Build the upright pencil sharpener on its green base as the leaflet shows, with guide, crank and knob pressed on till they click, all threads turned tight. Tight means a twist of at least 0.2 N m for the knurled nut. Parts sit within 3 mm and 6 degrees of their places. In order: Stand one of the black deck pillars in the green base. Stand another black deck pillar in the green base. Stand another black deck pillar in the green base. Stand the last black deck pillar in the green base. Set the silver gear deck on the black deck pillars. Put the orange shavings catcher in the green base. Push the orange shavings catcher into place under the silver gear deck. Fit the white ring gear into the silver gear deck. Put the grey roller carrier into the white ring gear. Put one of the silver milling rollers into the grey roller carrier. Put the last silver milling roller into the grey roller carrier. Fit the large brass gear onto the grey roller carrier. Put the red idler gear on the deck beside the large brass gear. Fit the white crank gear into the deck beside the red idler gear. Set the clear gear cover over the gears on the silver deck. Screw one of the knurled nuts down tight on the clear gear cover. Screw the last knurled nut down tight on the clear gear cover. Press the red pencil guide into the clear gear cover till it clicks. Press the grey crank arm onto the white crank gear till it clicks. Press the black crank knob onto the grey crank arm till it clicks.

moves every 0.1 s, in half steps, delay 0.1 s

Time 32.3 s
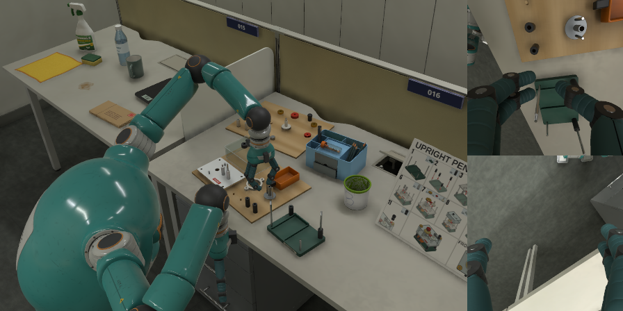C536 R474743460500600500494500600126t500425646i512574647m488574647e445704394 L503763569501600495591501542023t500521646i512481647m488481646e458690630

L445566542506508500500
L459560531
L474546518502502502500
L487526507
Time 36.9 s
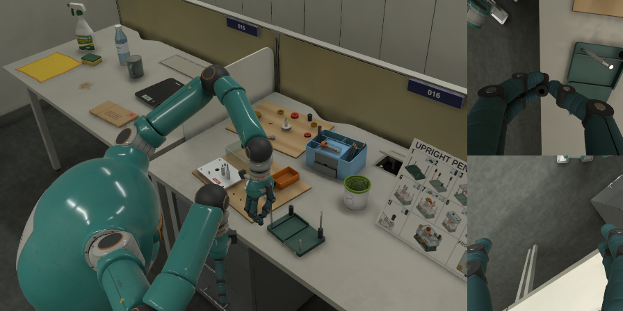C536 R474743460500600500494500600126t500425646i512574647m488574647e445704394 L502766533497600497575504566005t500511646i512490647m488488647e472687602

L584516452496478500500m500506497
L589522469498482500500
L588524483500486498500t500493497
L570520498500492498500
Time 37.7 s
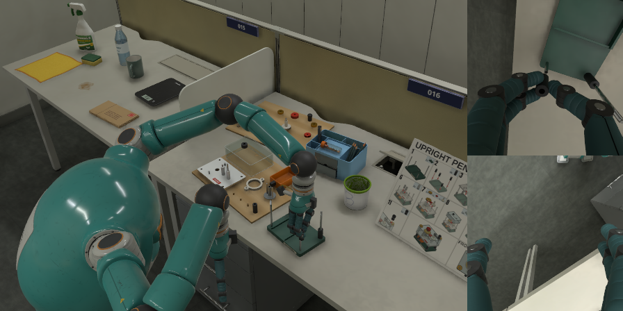C536 R474743461500600500494500600126t500425646i512574647m488574647e445704394 L530772524497600495562506578005t500511646i512490647m488488646e482701582

hold
L498504504504500500500
L495510508508500503500
L496510506508500503500
L498506502
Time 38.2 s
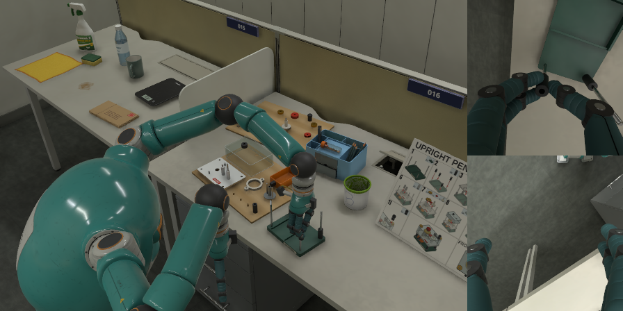C536 R474743461500600500494500600126t500425646i512574647m488574647e445704394 L529773525497600498562504578005t500511646i512490647m488488646e482701581

L500504500
L500504500
L500504500
L500504500
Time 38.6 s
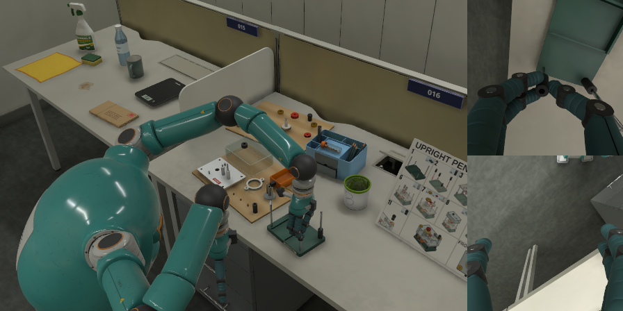C536 R474743460500600500494500600126t500425646i512574647m488574647e445704394 L529774525496600499562503578005t500511646i512490647m488488646e483702580

L500504500
L500504500
L500506500
L500506500
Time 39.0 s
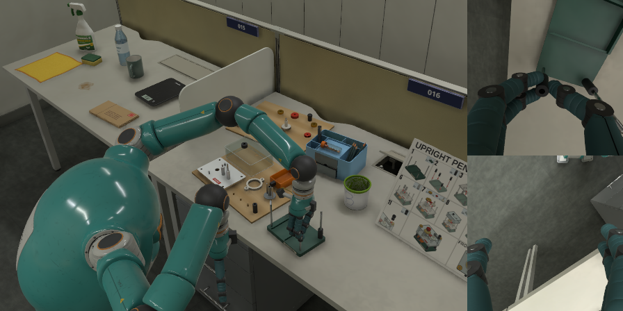C536 R474743460500600500494500600126t500425646i512574647m488574647e445704394 L529775525496600499562503578005t500511646i512490647m488488646e483702580

hold
hold
hold
L500518500
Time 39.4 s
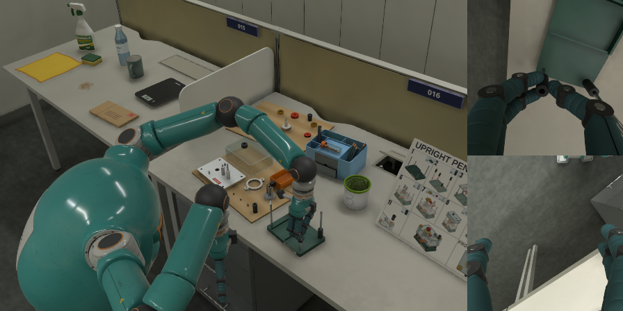C536 R474743460500600500494500600126t500425646i512574647m488574647e445704394 L529776525496600499562503578005t500511646i512490647m488488646e483702580

L500534500
L500540500
L500536500
L500528500
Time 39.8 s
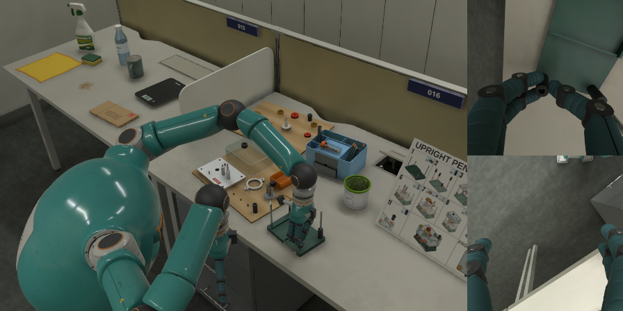C536 R474743460500600500494500600126t500425646i512574647m488574647e445704394 L529782525496600499562503578005t500511646i512490647m488488646e484705580

L500518500
L500508500
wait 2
Lt500497499i500503499m500503499
Lt500499500i500501500m500501500
Lt500502500i500498500m500498500
Lt500503500i500497500m500497500
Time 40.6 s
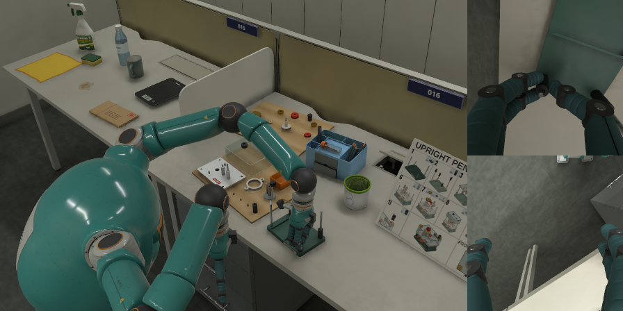C536 R474743460500600500494500600126t500425646i512574647m488574647e445704394 L529786525496600499562503578006t500512646i512490647m488488646e484707580

Lt500504500i500496500m500496500
Lt500508500i500491500m500492500
Li500493500m500494500
Lm500497500
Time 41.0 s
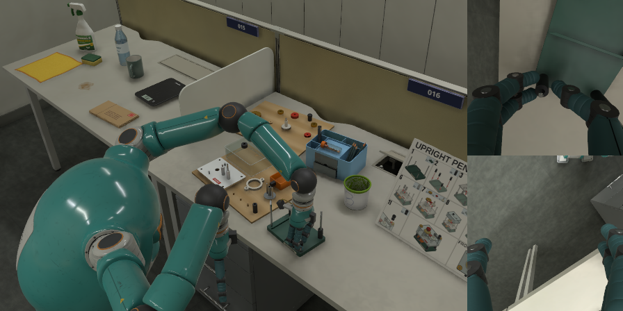C536 R474743460500600500494500600126t500425646i512574647m488574647e445704394 L529786525496600499562503578015t500516646i512485647m488483646e484707580

hold
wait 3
L500490500
L500472500
L490452497
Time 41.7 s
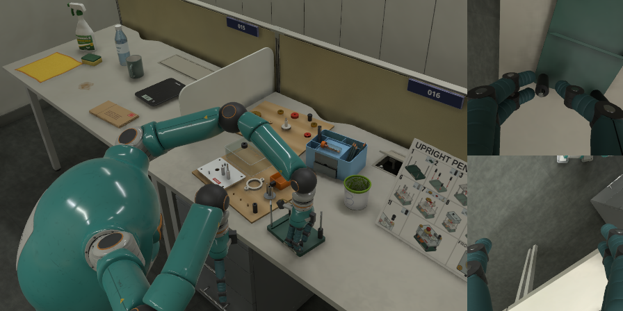C536 R474743460500600500494500600126t500425646i512574647m488574647e445704394 L529785525496600499562503578023t500521646i512481647m488480646e484707580

L472438494
L450434496e478442520
L426440500e471436534
L413450515e466436545
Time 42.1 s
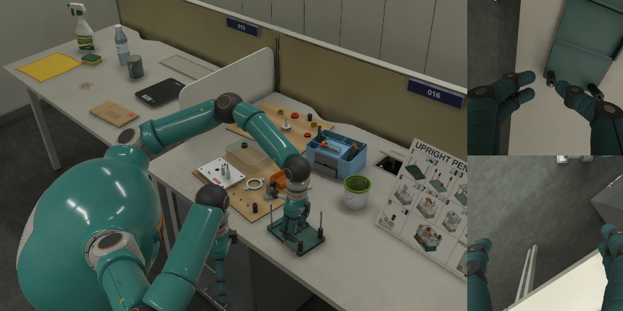C536 R474743460500600500494500600126t500425646i512574647m488574647e445704394 L523773524497600499563502578024t500521646i512481647m488480646e481698583

L409460533500500500500e463444561
L414470551
L421484566500500500500
L434498579e467496594
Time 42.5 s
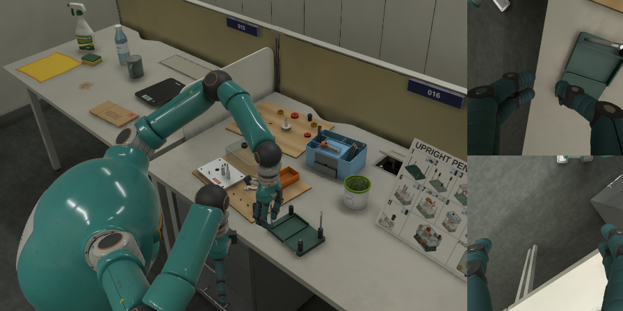C536 R474743460500600500494500600126t500425646i512574647m488574647e445704394 L504764531498600499563502578024t500521646i512480647m488480646e473686595

L447510590500500500500e468512600
L462522595500498498500e465518593
L476534596e463520583
L495544592502500500500
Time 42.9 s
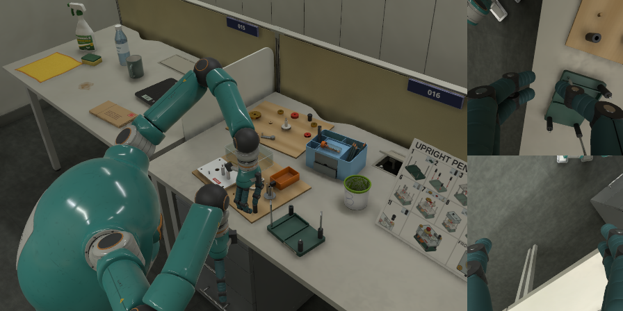C536 R474743461500600500494500600126t500425646i512574647m488574647e445704394 L492766549500600499562501578024t500521646i512480647m488480646e465686616

L513550585
L520552574
L524542554
L519528534
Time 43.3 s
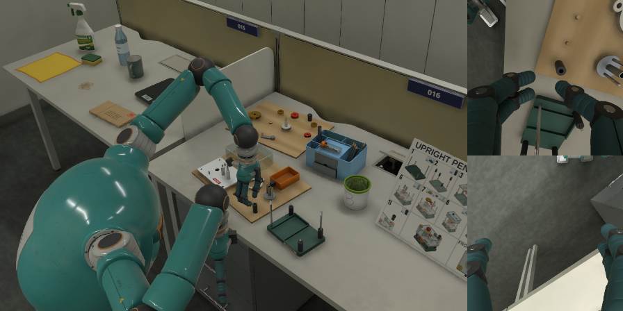C536 R474743461500600500494500600126t500425646i512574647m488574647e444704394 L494776568500600499562501578024t500521646i512480647m488480646e460693630

hold
L502502502
hold
hold
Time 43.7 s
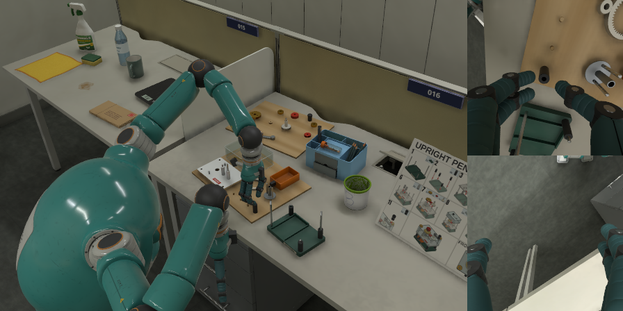C536 R474743460500600500494500600126t500425646i512574647m488574647e445703394 L496780572500600499562501578024t500521646i512480647m488480646e459696632

L502520500
L502538500
L500538500
L500528500
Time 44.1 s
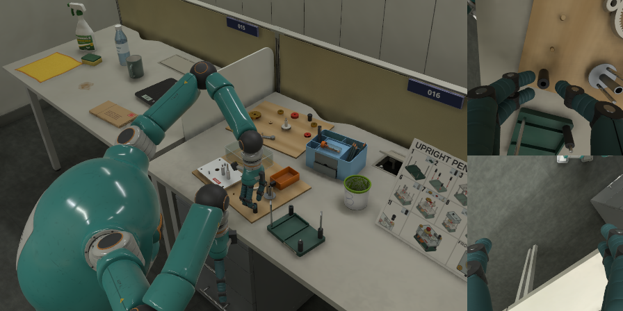C536 R474743460500600500494500600126t500425646i512574647m488574647e445703394 L496785572500600500562500578024t500521646i512480647m488480646e461697631

L500516500
hold
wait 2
Lt500494500i500506500m500504501
hold
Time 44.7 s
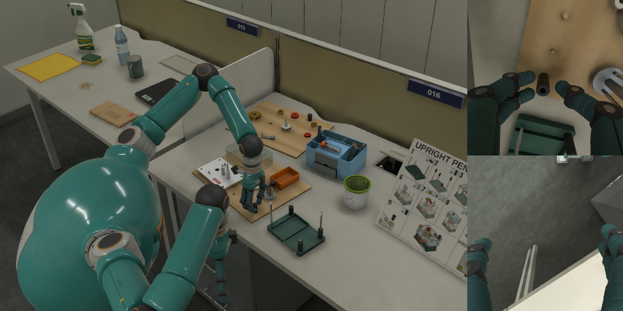C536 R474743460500600500494500600126t500425646i512574647m488574647e445703394 L496788572500600500562500578024t500521646i512480647m488480646e462699631

Lt500494500i500506500m500505500
Lt500494500i500506500m500506500
Lt500494500i500506500m500506500
Lt500494500i500506500m500506500
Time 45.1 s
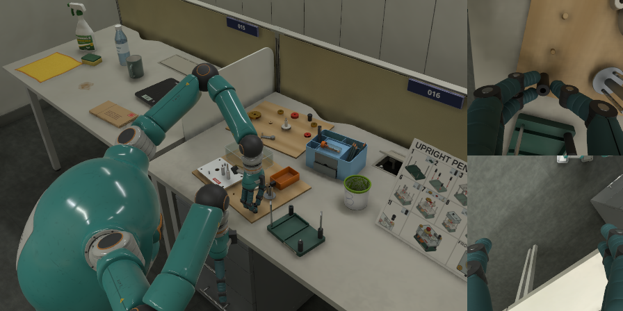C536 R474743460500600500494500600126t500425646i512574647m488574647e445703394 L496788572500600500562500578011t500514646i512487647m488485647e462699631

Lt500499499i500501499m500507499
Lt500495498i500504498m500503498
Lt500492496i500506497m500505497
Lt500493497i500504498m500502498
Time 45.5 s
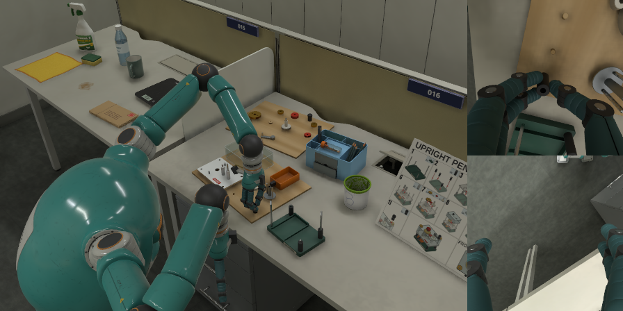C536 R474743460500600500494500600126t500425646i512574647m488574647e445703394 L496787572500600500562500578006t500513647i512489647m488489648e462699631

L500496500m500503499
L500490500m500504499
L500478500e492486499
L500468500e488478499
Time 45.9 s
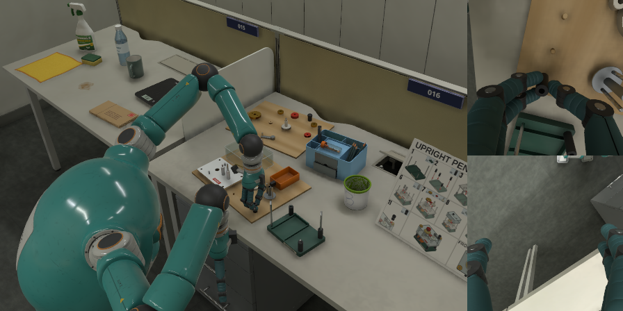C536 R474743460500600500494500600126t500425646i512574647m488574647e445704394 L496786572500600500562500578005t500511646i512489647m488488647e462699631

L500470500e490486501
L500484500i500505499m500505498
hold
L500500500
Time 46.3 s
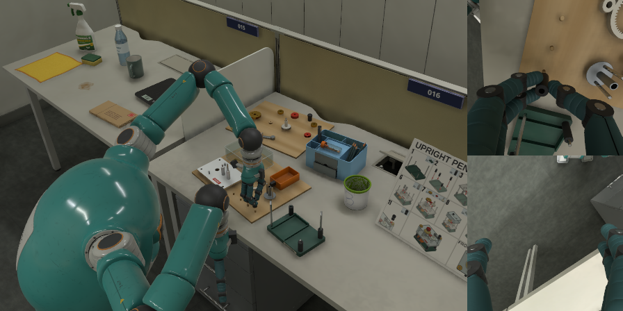C536 R474743460500600500494500600126t500425646i512574647m488574647e445704394 L496781572500600500562500578005t500511646i512489647m488488647e460696631

Li500505498
L500488498
L504466494
L511442487
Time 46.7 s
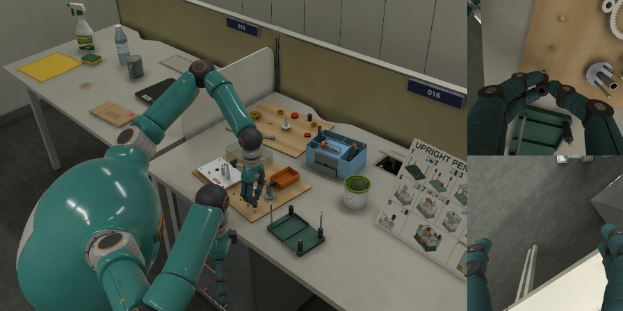C536 R474743461500600500494500600126t500425646i512574647m488574647e445704394 L496780572500600500562501578005t500511646i512490647m488488647e460695631

L516424477
L523416466498500500500t500494498
L530420454m500505498
L536432445498500502500i500505498e522470446
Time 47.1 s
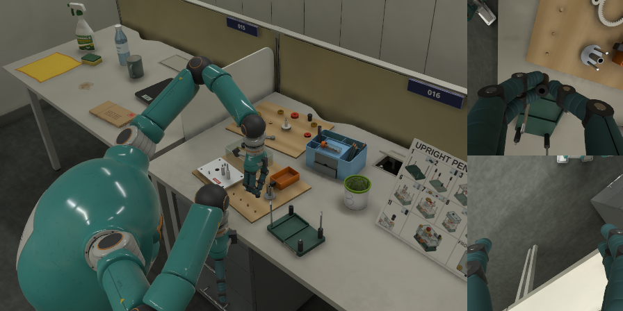C536 R474743461500600500494500600126t500425646i512574647m488574647e445704394 L499767568500600499562501578005t500511646i512490647m488488647e459691628

L541450437498500502500t500493497
L539474443498500502500
L530500456498500502500
L518512475
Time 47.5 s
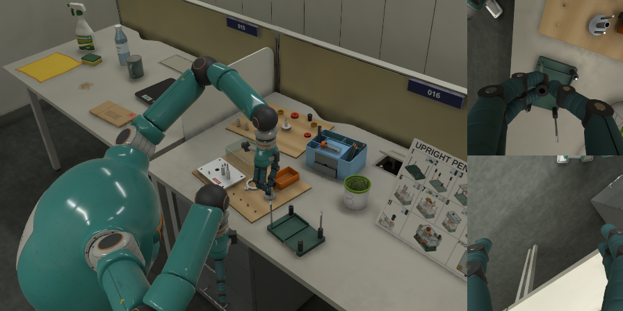C536 R474743460500600500494500600126t500425646i512574647m488574647e445704394 L508754555498600497562503578005t500511646i512490647m488488647e465686616

L507508491
hold
hold
L498504502
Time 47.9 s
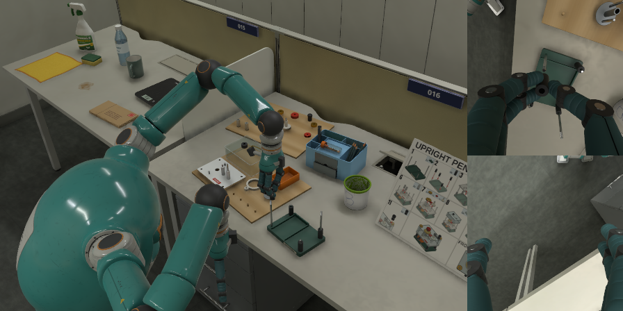C536 R474743461500600500494500600126t500425646i512574647m488574647e445704394 L510755551498600497562504578005t500511646i512490647m488488647e468687613

L496506504
L494508506
L494508506
L496506504
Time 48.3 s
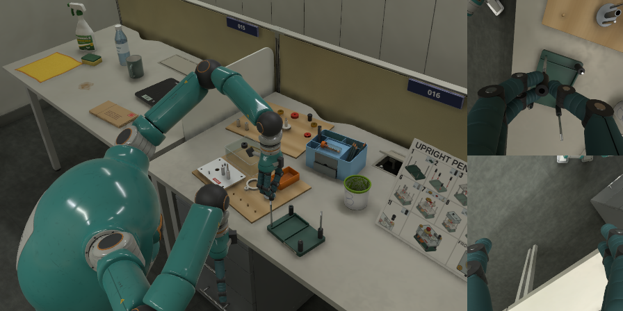C536 R474743460500600500494500600126t500425646i512574647m488574647e445704394 L509756552498600497562504578005t500511646i512490647m488488647e467687614

L500506502
L500504500
L500504500
L500504500
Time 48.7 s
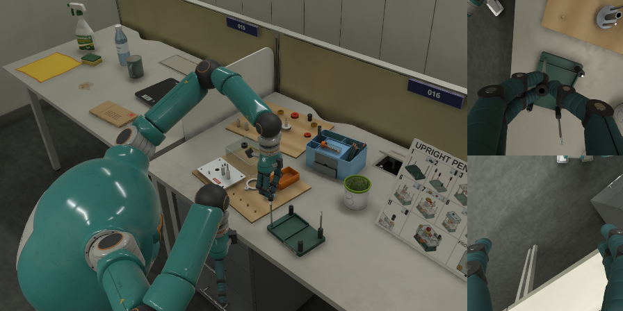C536 R474743460500600500494500600126t500425646i512574647m488574647e445704394 L509758553498600497562504578005t500511646i512490647m488488647e467688615

L500504500
L500504500
L500504500
L500506500
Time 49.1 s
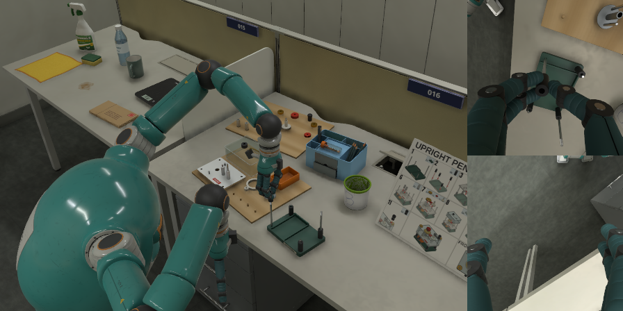C536 R474743460500600500494500600126t500425646i512574647m488574647e445704394 L509758553498600497562504578005t500511646i512490647m488488647e467688615

L500506498
hold
hold
hold
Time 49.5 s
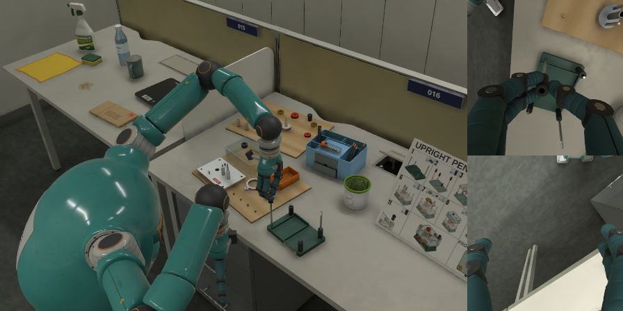C536 R474743460500600500494500600126t500425646i512574647m488574647e445704394 L509760552498600497562504578005t500511646i512490647m488488647e468688614

L500518502
L500538502
L500548500
L500546498
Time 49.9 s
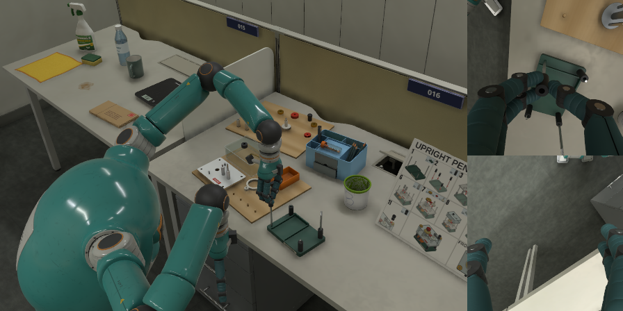C536 R474743460500600500494500600126t500425646i512574647m488574647e445704394 L509763553498600497562503578005t500511646i512490647m488488647e469690615

L500544500
L500546502e510514497
L500546500e510514495
L500546498e510516497
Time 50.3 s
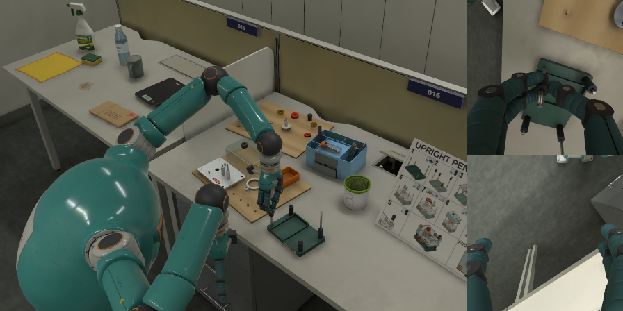C536 R474743461500600500494500600126t500425646i512574647m488574647e445704394 L509775553498600497562503578005t500511646i512490647m488488647e471694614

L498546500e510518497
L500540500e510516495
L500530500
L500518500
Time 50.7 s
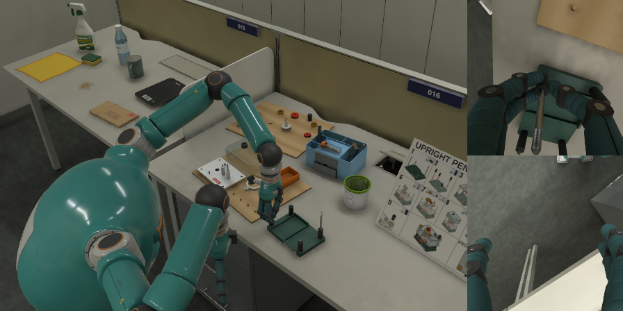C536 R474743461500600500494500600126t500425646i512574647m488574647e445704394 L509784552498600497562503578005t500511646i512490647m488488647e473697613

L500510500
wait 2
Lt500495498m500504498
Lt500498499i500502499m500501499
Lt500501500i500499500m500499500
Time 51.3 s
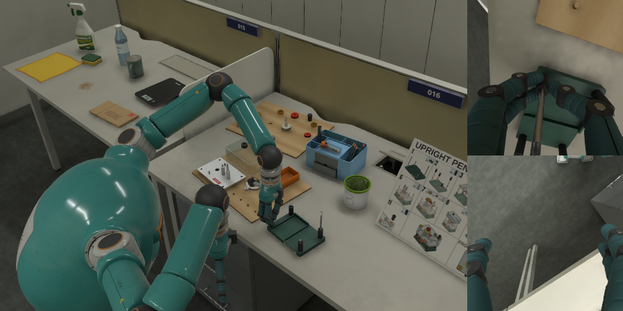C536 R474743460500600500494500600126t500425646i512574647m488574647e445704394 L509786552498600497562503578005t500511646i512490647m488488647e474698613

Lt500502500i500498500m500498500
Lt500503500i500497500m500497500
Lt500504500i500496500m500496500
Lt500512500i500487500m500488500
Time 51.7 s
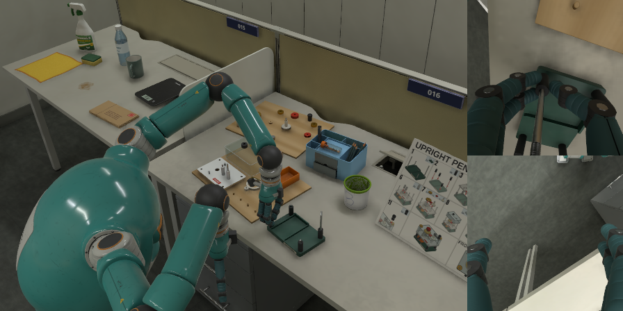C536 R474743460500600500494500600126t500425646i512574647m488574647e445704394 L509786552498600497562503578010t500514646i512487647m488486647e474698613

Lt500519500i500481500m500481500
Lt500524500i500476500m500476500
Lt500526500i500474500m500474500
Lt500527499i500473499m500473499
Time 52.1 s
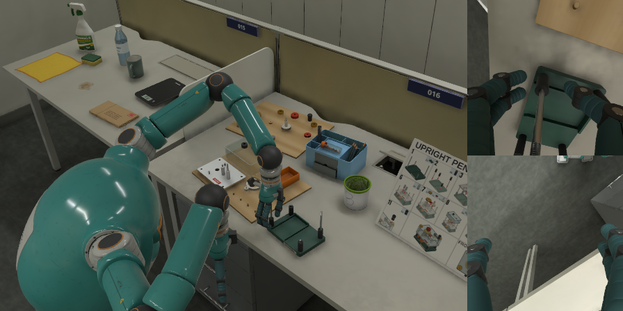C536 R474743460500600500494500600126t500425646i512574647m488574647e445704394 L509786552498600497562503578052t500535646i512466647m488465647e474698613

Lt500528499i500472499m500472499
Lt500527499i500473499m500477500
Lt500519499i500484500
Lt500509500i500490500m500490500
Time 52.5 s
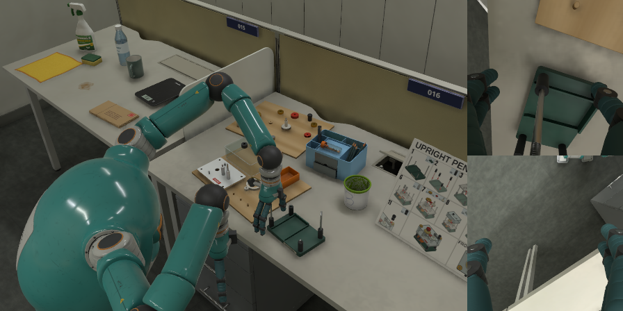C536 R474743460500600500494500600126t500425646i512574647m488574647e445704394 L509786552498600497562503578120t500570646i512432647m488433647e474698613

Lt500503500i500496500
hold
hold
hold
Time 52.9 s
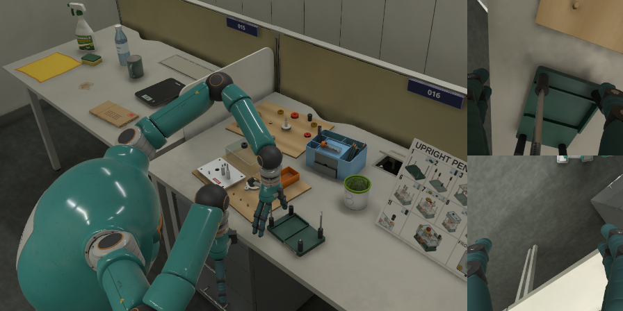C536 R474743460500600500494500600126t500425646i512574647m488574647e445704394 L509786552498600497562503578126t500575646i512426647m488425647e474698613

hold
L500496500
L500482500
L500462500
L500438500
